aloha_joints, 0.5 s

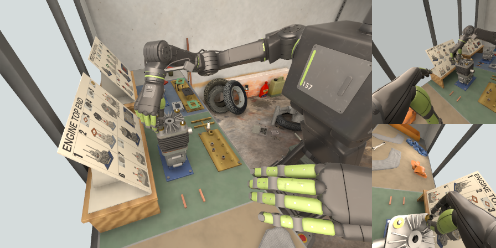R joints 70 28 -47 78 75 -81 -17, 583 -114 257, -1 0 -100, 56 83 -1, 10, tips 16 29 125, 15 62 126, 6 44 74, -10 40 66, -21 39 59. L joints 81 87 -64 123 112 -47 15, 408 230 360, 4 -51 -86, -88 38 -27, 96, tips 8 30 114, 22 -117 119, 4 -118 124, -14 -119 117, -38 -123 85. Torso joints 459. Base. Camera 610 320 623, -20 -73 -65, -95 30 -4
[1.409, 1.518, -1.124, 2.147, 1.952, -0.819, 0.268, 1.00, 0.008, 0.030, 0.114, 0.022, -0.117, 0.119, 0.004, -0.118, 0.124, -0.014, -0.119, 0.117, -0.038, -0.123, 0.085, 1.220, 0.489, -0.827, 1.363, 1.306, -1.420, -0.298, 0.10, 0.016, 0.029, 0.125, 0.015, 0.062, 0.126, 0.006, 0.044, 0.074, -0.010, 0.040, 0.066, -0.021, 0.039, 0.059, 0.459, 0.000, 0.000, 0.000]

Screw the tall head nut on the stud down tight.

[1.408, 1.517, -1.125, 2.146, 1.953, -0.819, 0.267, 1.00, 0.008, 0.030, 0.114, 0.022, -0.117, 0.119, 0.004, -0.118, 0.124, -0.014, -0.120, 0.117, -0.037, -0.124, 0.085, 1.239, 0.458, -0.818, 1.266, 1.388, -1.457, -0.498, 0.00, 0.014, 0.034, 0.124, 0.015, 0.063, 0.126, 0.006, 0.044, 0.074, -0.010, 0.040, 0.066, -0.021, 0.039, 0.059, 0.459, 0.000, 0.000, 0.000]
